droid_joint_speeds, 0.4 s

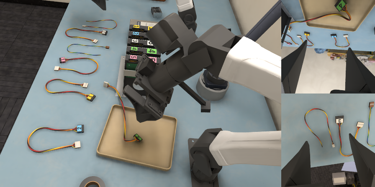R joints 0 27 72 83 88 -1, 399 -293 118, -4 3 -100, -2 100 3, 75. L joints 37 -40 132 56 103 18, 230 206 131, 55 -12 -82, 25 97 2, 75. Camera 272 589 620, -4 -66 -75, -99 -5 9

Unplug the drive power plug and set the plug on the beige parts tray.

done
